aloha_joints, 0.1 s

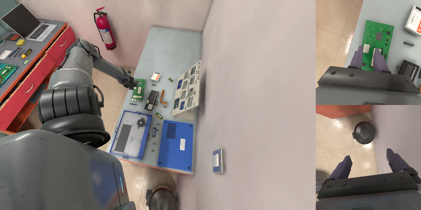R joints -34 60 -43 135 -6 -65 -167, 114 -222 160, 12 4 -99, 87 -49 9, 94. L joints -13 76 -50 72 -8 -22 -38, 212 734 73, 20 46 -87, 92 -40 0, 30. Torso joints 648. Base. Head 70 63. Camera 181 60 961, 15 43 -89, 94 -33 0
[-0.229, 1.323, -0.877, 1.265, -0.132, -0.391, -0.657, 0.32, -0.599, 1.043, -0.745, 2.353, -0.096, -1.134, -2.917, 1.00, 0.648, 0.000, 0.000, 0.000, 1.230, 1.096]

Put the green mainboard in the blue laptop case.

[-0.192, 1.257, -0.881, 1.154, -0.125, -0.342, -0.720, 0.32, -0.599, 1.044, -0.744, 2.353, -0.096, -1.134, -2.917, 1.00, 0.648, 0.000, 0.000, 0.000, 1.228, 1.096]
